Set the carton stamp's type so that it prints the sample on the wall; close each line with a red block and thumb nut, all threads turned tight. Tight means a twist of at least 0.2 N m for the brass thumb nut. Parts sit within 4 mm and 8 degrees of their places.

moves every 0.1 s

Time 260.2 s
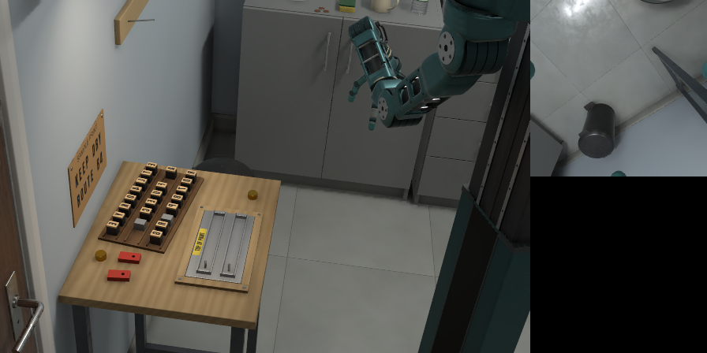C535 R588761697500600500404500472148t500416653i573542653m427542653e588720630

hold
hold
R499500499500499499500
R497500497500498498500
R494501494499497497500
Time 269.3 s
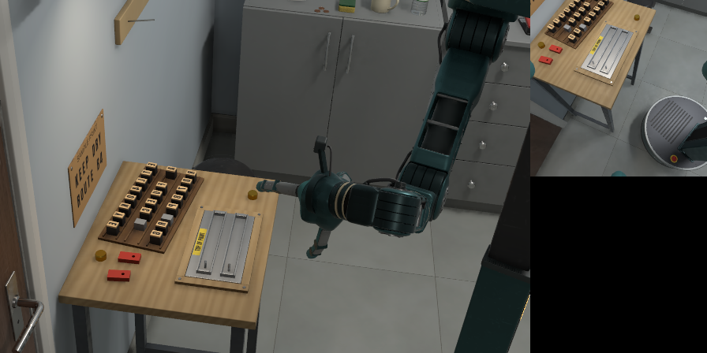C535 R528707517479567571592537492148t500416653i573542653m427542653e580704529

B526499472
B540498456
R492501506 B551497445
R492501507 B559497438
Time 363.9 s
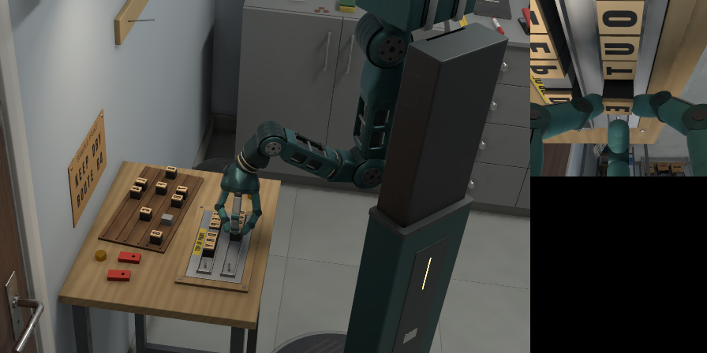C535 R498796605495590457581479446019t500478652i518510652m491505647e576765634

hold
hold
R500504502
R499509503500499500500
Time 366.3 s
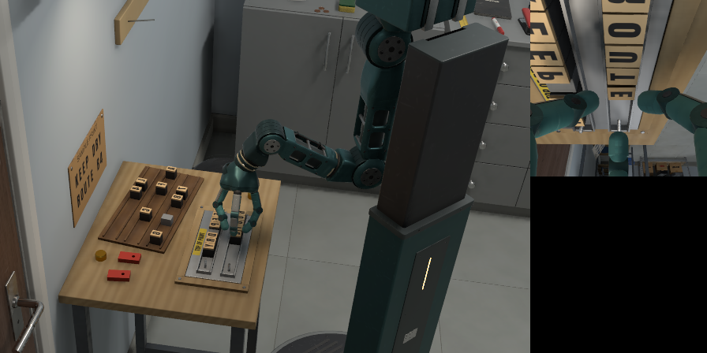C535 R497795607495590457582479446039t500472652i524514652m476514652e575765634

R463489511500503500500
R452495515500504500500
R449499516500505500500
R448500516500505500500
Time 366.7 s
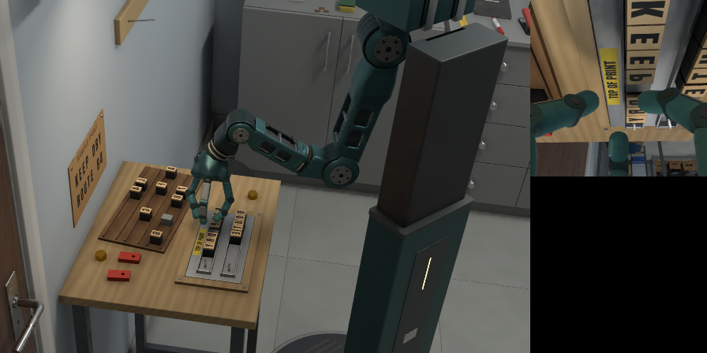C535 R477793614493590457578478441039t500472652i524514652m476514652e558763632

R449500516500505500500
R450499516500505500500
R455501515500505500500
R468507510
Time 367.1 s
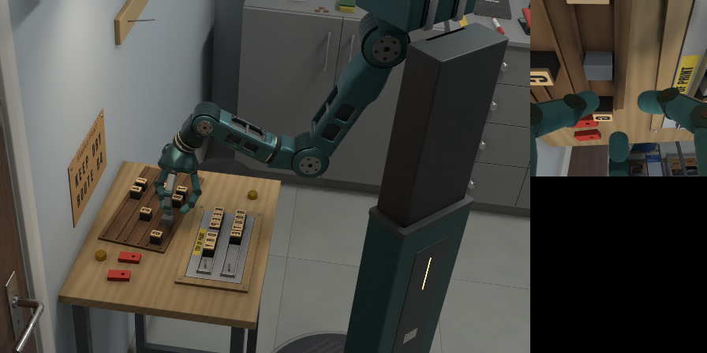C535 R457793620491590457574477437039t500472652i524514652m476514652e540758633

R483512506
R494509502
hold
R501500500
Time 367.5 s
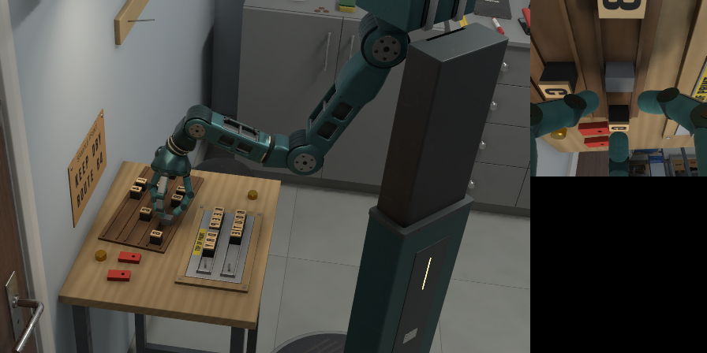C535 R454796621490590457574478436039t500472652i524514652m476514652e537757634

hold
R500501500
R500505500500501500500
R501510499500502500500
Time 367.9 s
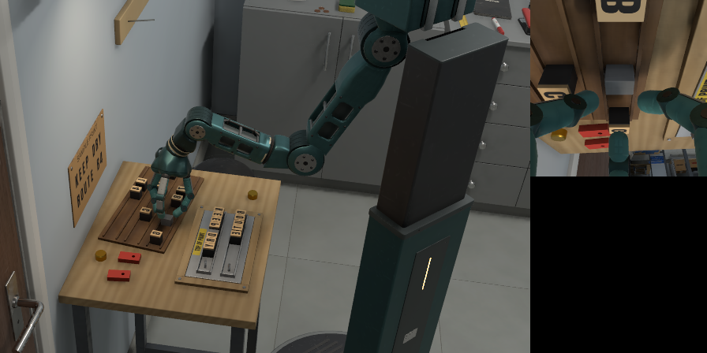C535 R454797621490590457574478436039t500472652i524514652m476514652e537757634

R502512499
R501511500t500502500i498499500m502499500
R500508500t500504500i496498500m504498500
hold
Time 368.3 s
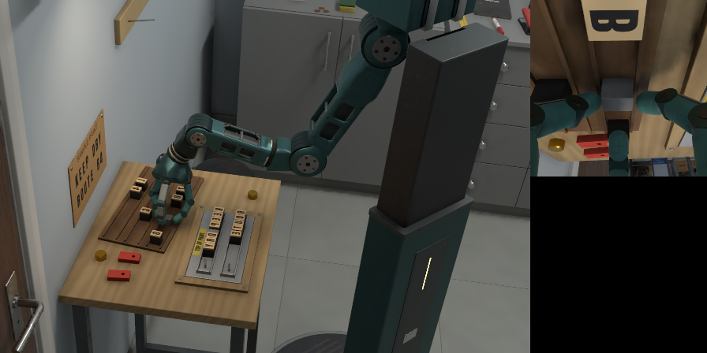C535 R455802621489590457573478435034t500474652i522513652m478513652e539758634

R500501500t500504500i496498500m504498500
Rt500504500i496498500m504498500
Rt500504500i496498500m504498500
Rt500502499i497498498m503498498
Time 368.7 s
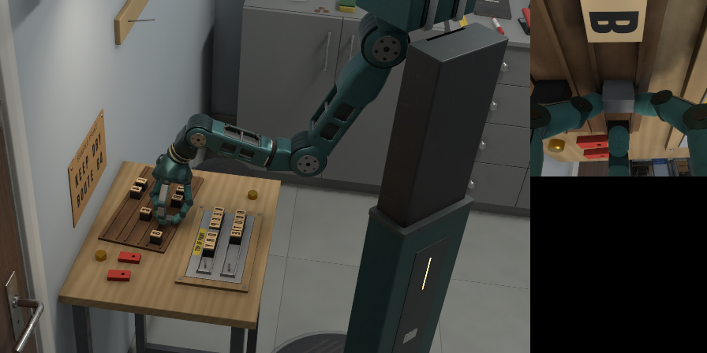C535 R455802621489590457573478435027t500477653i520511653m482510652e539758634

Rt500505497i493496496m506497496
Rt500508496i489494494m509495495
R500498500i490494496
R500489500
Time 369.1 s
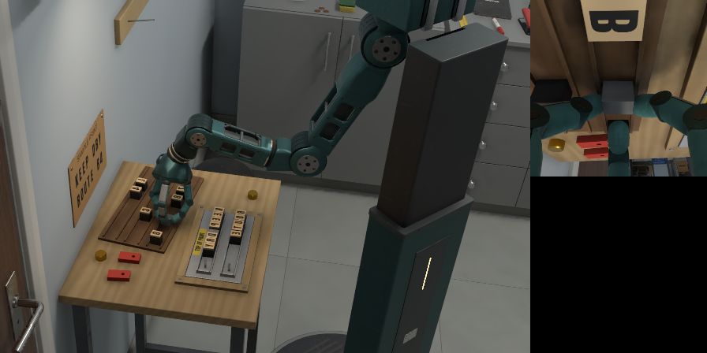C535 R455801621489590457573478435020t500477652i518511651m490506648e539758634

R502480499
R510476495500499500500
R522477490501498500500
R535485484500497500500
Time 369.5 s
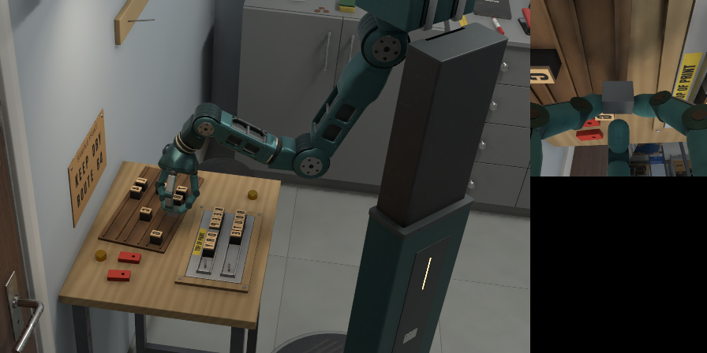C535 R461792618489590458574479436019t500477652i518511652m491505647e541759633

R544494479500496500500
R548500476500495499500
R549500476500495499500
R549500477499495499500
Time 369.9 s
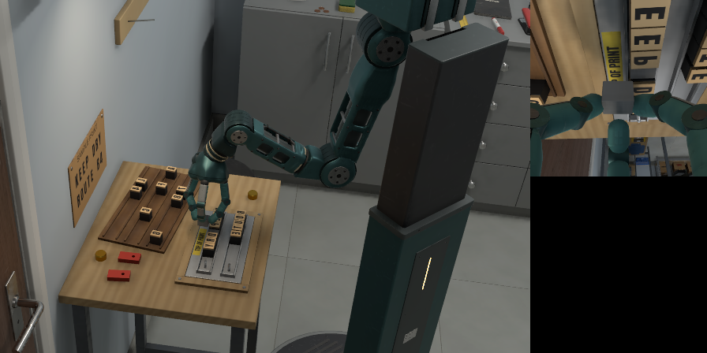C535 R481791608492590457578479441019t500477652i518511652m491505647e556763631

R547501477499495500500
R542505480500495500500
R534509484
R520515490499498499500
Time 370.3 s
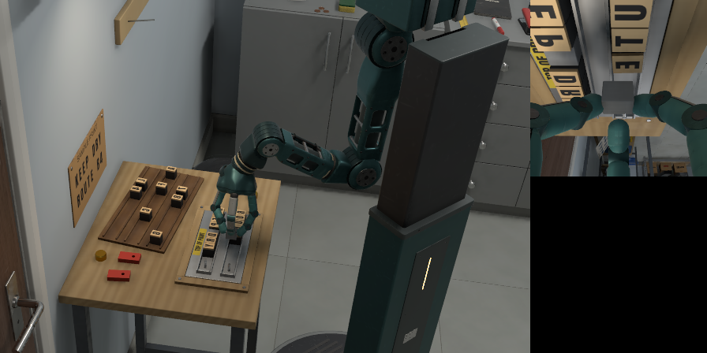C535 R497794600494590457581479445019t500477652i518511652m491505647e571765633

R507517496
R500512499
R499505500
hold
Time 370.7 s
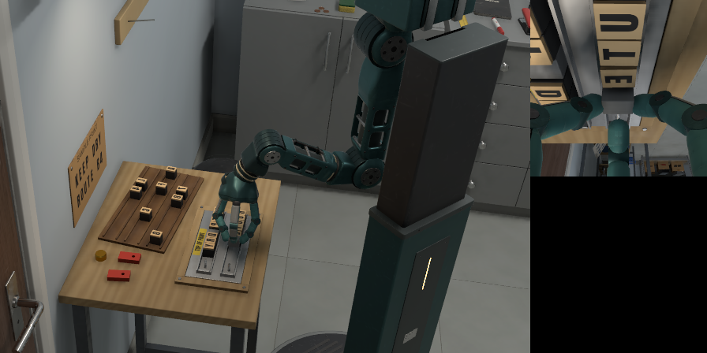C535 R497798600495590456581478446019t500477652i518511652m491505647e574765634

hold
R501503502500501500500
R500506504
R500508504500501500500
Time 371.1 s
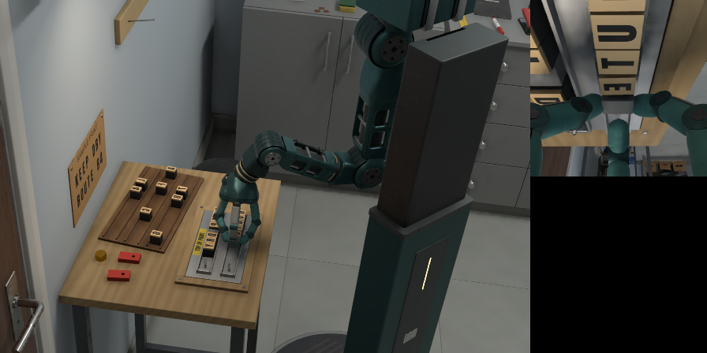C535 R498800601495590456581478445019t500477652i518511652m491505647e575765634

R500508502
R500506502
R500503503t500506498i493495497
Rt500502499i498498499
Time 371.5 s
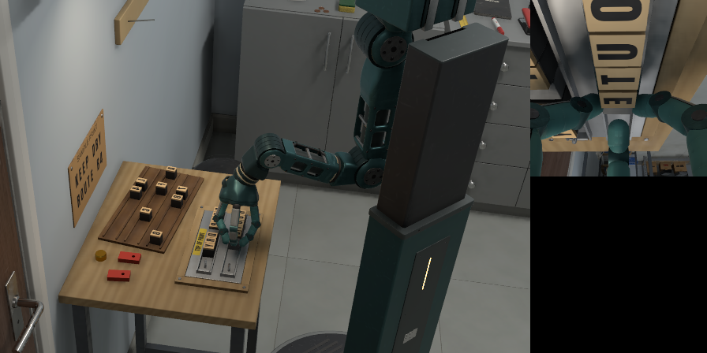C535 R498802602495590456580478445019t500477652i518510652m491505647e576765634

R500501501t500499500i501500500m499500500
Rt500499500i502501500m499501500
Rt500498499i502501500m498501500
Rt500498500i503502501m497502501
Rt500497500i504503501m496502501
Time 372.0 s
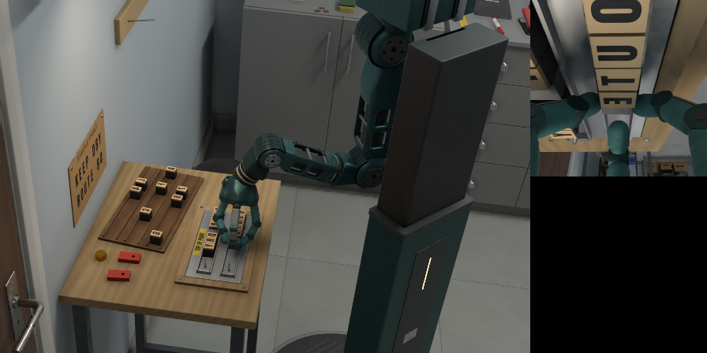C535 R498802602495590456580478445022t500475652i519511651m490506647e576765634

Ri505503501
Rt500499500i506503501m498501500
Rt500501500i506504502
Ri506504502
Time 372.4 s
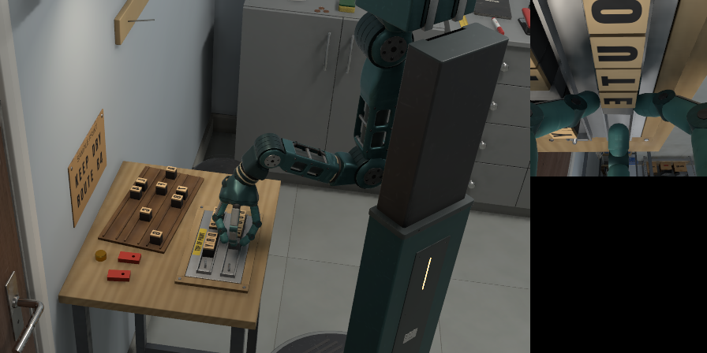C535 R498802602495590456580478445027t500473652i520512651m487508648e576765634

Ri506504502
Ri507504502
hold
Ri507504503
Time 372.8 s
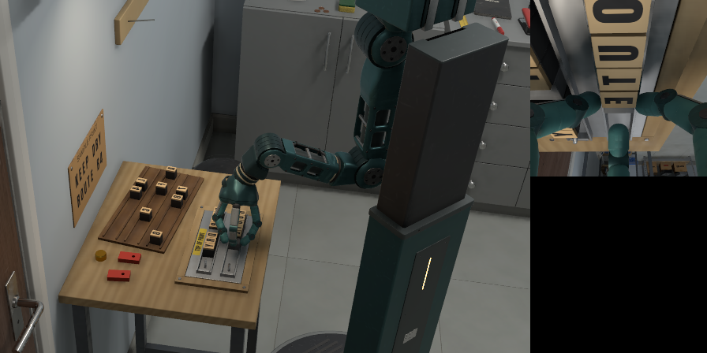C535 R498802602494590456580478445027t500474652i522512651m487508648e576765634

R501500500
R501492500
R499483501i503502501m496502501
R490478509500501500500t500499500i498499499m493504503
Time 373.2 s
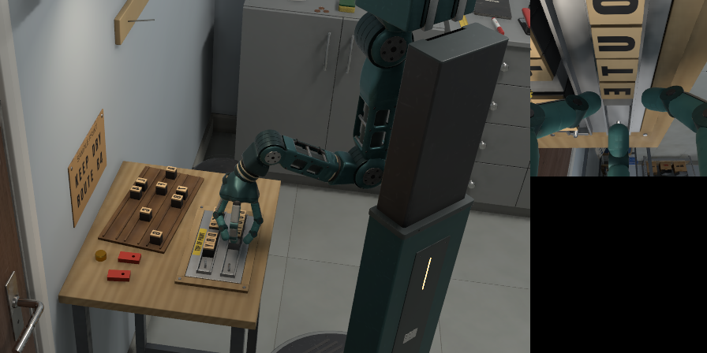C535 R498798602495590456580478445032t500474652i527516654m486508648e575765634

R480481519500502500500i497498499m491505504
R471490528500502500500m493504503
R465498534500502500500t500499501m495503502
R462501536500503500500
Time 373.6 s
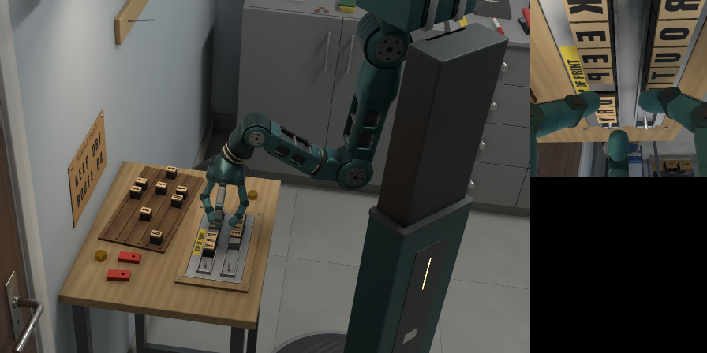C535 R487793613493590456579478443038t500473652i525514653m478513652e565764633

R462502536501503500500
R463502536501503500500
R463502536501503500500
R465501535500503501500
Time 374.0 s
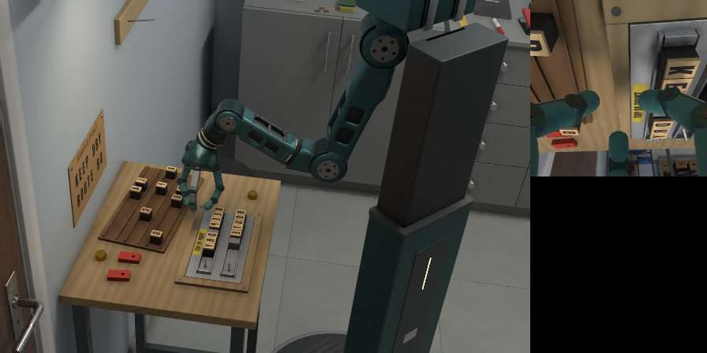C535 R471794628492590457576477439039t500472653i525514653m477514652e550762636

R467501532500503501500
R474501526
R482501518501502500500
R491500509
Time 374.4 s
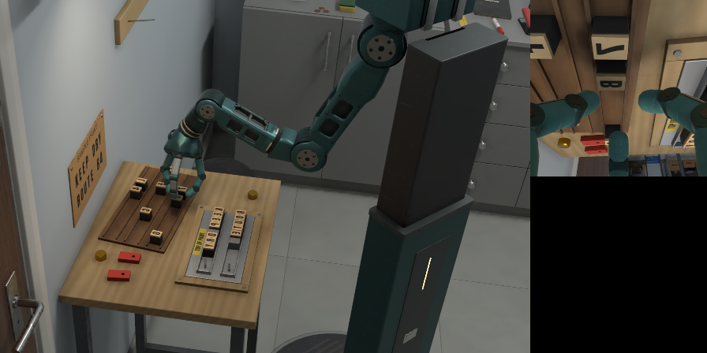C535 R461795639491590457575477437039t500472653i525514653m477514652e540758640

hold
hold
hold
R500505500
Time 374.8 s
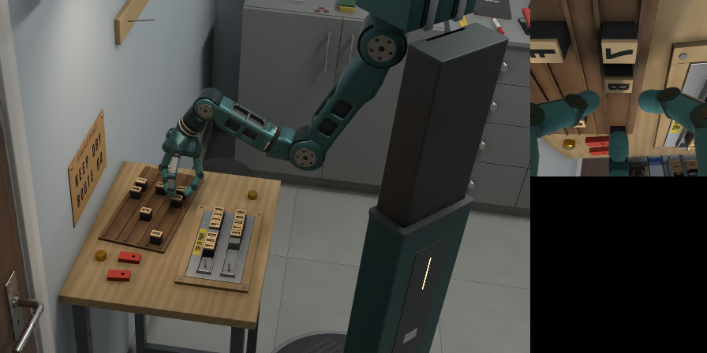C535 R459795640490590457574478436039t500472653i525514653m477514652e540758640

R500510500500501500500
R501512500
R501511500t500504500i497498500m502499500
R501508500t500506500i495497500m504498500
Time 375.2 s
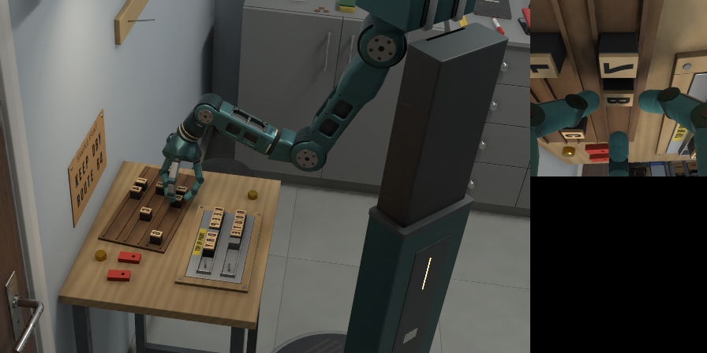C535 R459799640490590458573478436038t500473653i524514653m477513652e541758640

R500504500t500506500
R500501500t500505500i495497500m504498500
Rt500501499i499500499m504498500
Rt500504498i495497498m503498499
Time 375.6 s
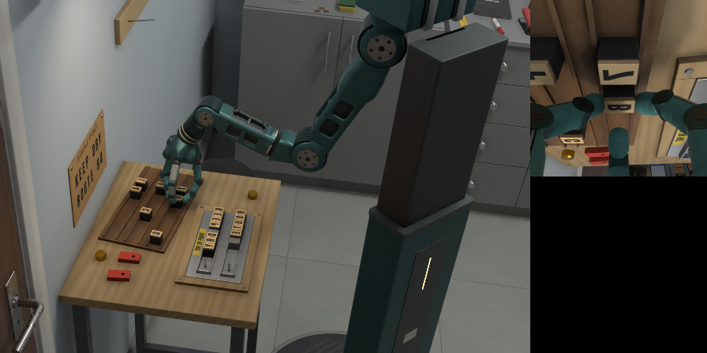C535 R459800640490590458573478436028t500478653i521512653m481511652e541758640

Rt500507497i491495496m506496497
Rt500510496i488493494m509495495
Rm507496496
R500498500i488493495m505497498
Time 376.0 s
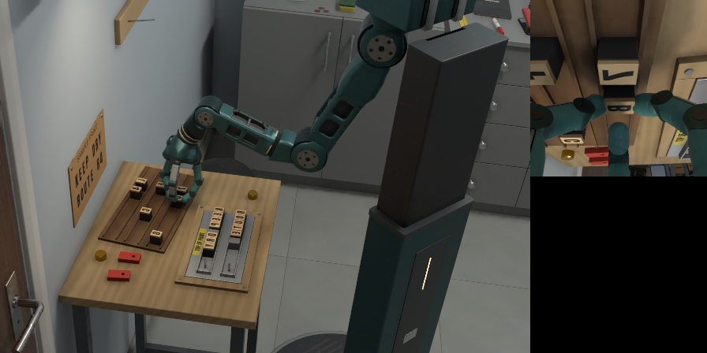C535 R459800640490590458573478436020t500479652i519511652m489506648e541758640

R500490500i489494495
R501480499
R507475492500499500500
R515476483500498500500
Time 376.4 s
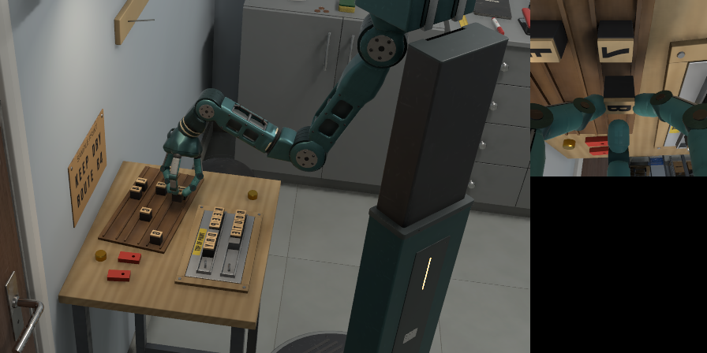C535 R460793639490590458574478436019t500479652i519511652m491505648e541758640

R525485471500497500500
R532495463500497500500
R535500460500497500500
R535500460499497500500
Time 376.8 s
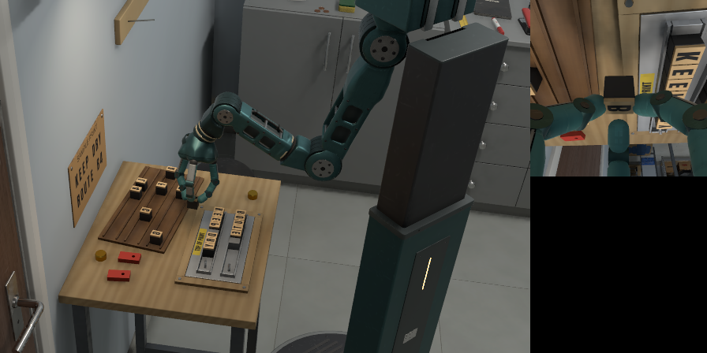C535 R472790625491590458576479439019t500479652i519511652m491505648e551762635

R534500460499496499500
R534500460499496499500
R534500460500497500500
R535501460500497500500
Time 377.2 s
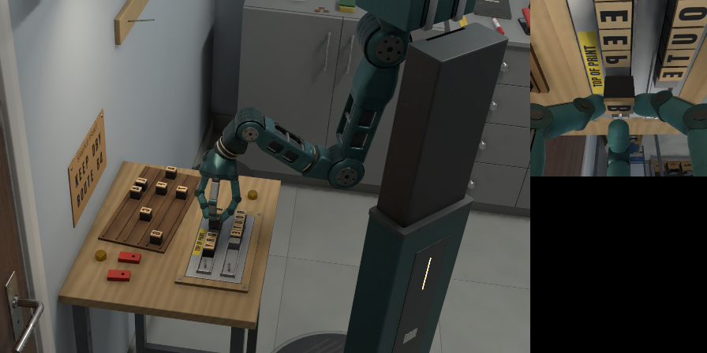C535 R487789608493590457579479442019t500479652i519511652m491505648e563764632

R531505465499497499500
R525510472499497499500
R514514484
R505517494
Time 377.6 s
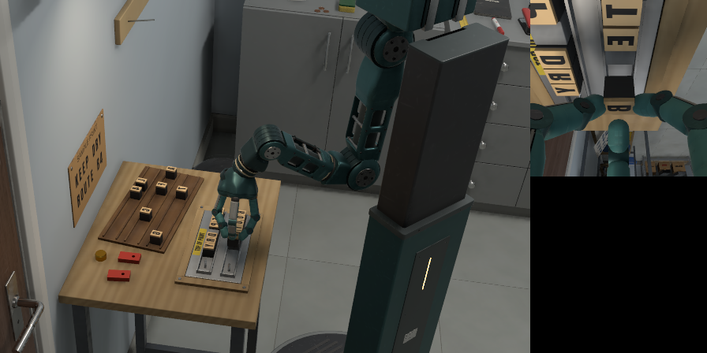C535 R497792596495590457581479445019t500479652i519511652m491505648e570765633

R500512499
hold
hold
hold
R500504503
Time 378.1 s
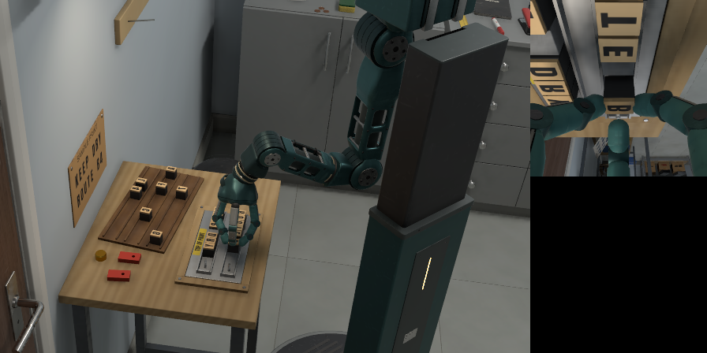C535 R497796595495590457581478446019t500479652i519511652m491505648e572765633

R499508505
R500509505
R500507503t500507498i492495497
R500504502t500502499i497498499
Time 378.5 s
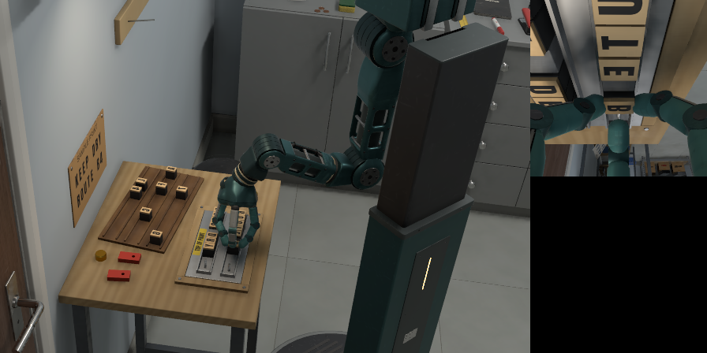C535 R497799597495590456581478446019t500479652i519511652m491505648e573765634

Rt500499500i501500500
Rt500499500i501501500m499501500
Rt500498499i502501499m498501500
Rt500498500i502501500m497502501
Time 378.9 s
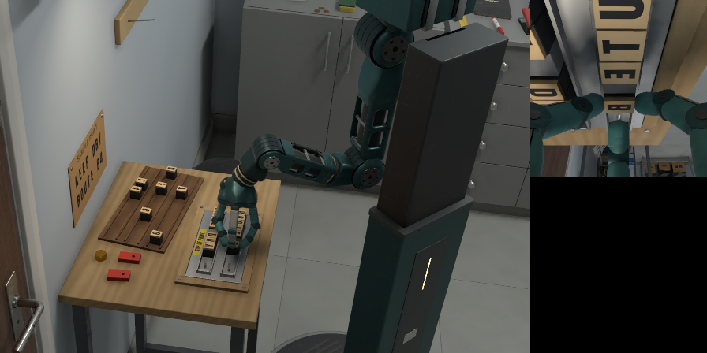C535 R497800597495590456581478446023t500477652i521512652m490506648e573765634

Rt500495500i504503500m492504502
Rt500495500i504503500m490506503
Ri503502500m490506503
Ri501500500m492505502
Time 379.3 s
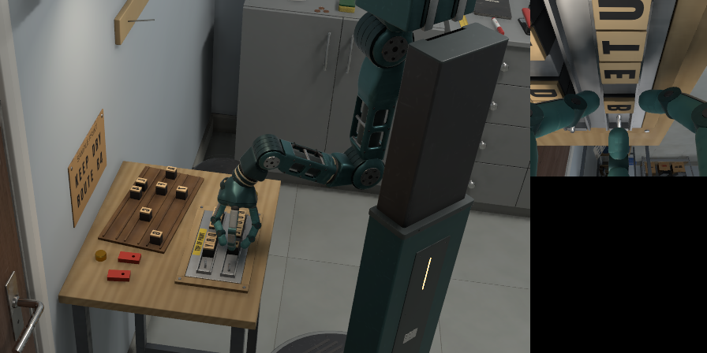C535 R497800597495590457581478446036t500472652i525514652m480511651e573765634

Rm495503502
hold
Rm498501501
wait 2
R500490500
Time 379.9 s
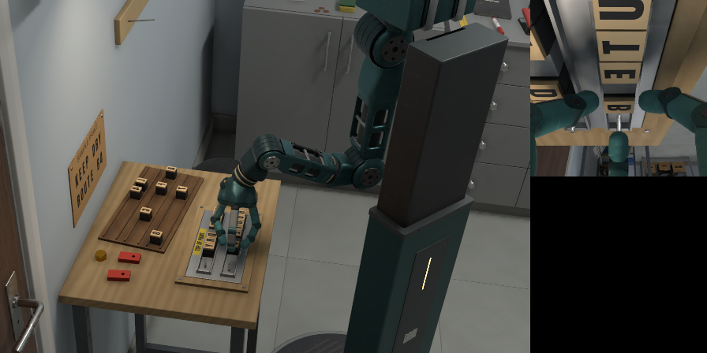C535 R497800597495590457581478446040t500472652i525514652m476514652e573765634

R497481502
R483482511500501500500
R470490522500502500500
R461496529500502500500
